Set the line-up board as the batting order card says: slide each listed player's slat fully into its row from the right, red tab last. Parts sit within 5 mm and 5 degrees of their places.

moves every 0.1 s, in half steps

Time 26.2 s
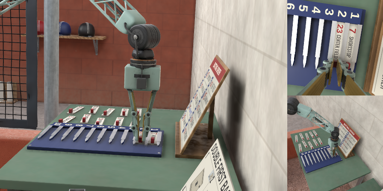C510 R503607640500600499600500494011e418461695

hold
hold
R501500501501500499519
R500500500
hold
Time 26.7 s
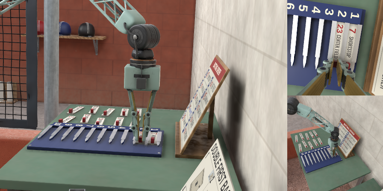C510 R503607640501600499600499494011e418461695

hold
hold
hold
hold
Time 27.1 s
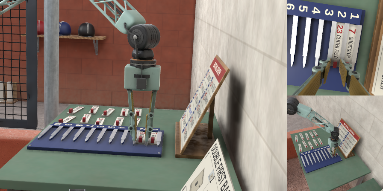C510 R503607641501600500600499494030e418461695

hold
hold
R500492500
R500482500
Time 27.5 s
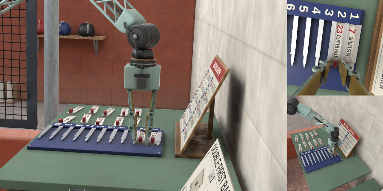C510 R503605640501600500600499494030e417461695

R499470501500498500500
R499466504501496501500
R494470519501486501500
R488476533499474501500
